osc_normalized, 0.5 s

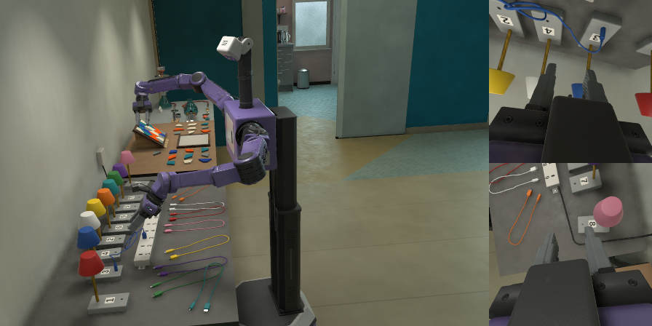R 532 -469 1152, 6 64 -77, 99 -15 -5, 40. L 562 354 991, 68 -2 -73, 1 100 -1, 40. Base. Camera 385 1820 1757, -16 -92 -36, -98 19 -4

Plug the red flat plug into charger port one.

[0.000, 0.000, 0.000, 0.000, 0.000, 0.000, 0.15, -0.219, -0.675, 0.121, 0.022, 0.145, 0.152, 0.14, 0.000, 0.000, 0.000]
